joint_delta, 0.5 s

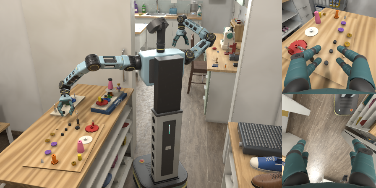R joints 138 67 -104 101 -64 116 128, 392 -329 397, 0 0 -100, 0 100 0, 112, tips 19 -66 131, 19 66 131, -19 66 131, -19 -66 131. L joints 40 110 -97 73 -94 85 51, -35 723 110, -82 7 -57, 9 100 0, 38, tips 19 27 131, 19 -27 131, -19 -28 131, -19 28 131. Torso joints 751. Base. Camera -1632 689 979, 86 -27 -43, -31 -95 -1

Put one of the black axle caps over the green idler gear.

L485433434461536430529484t500495500i500507499m500506500r500493500 B500500500
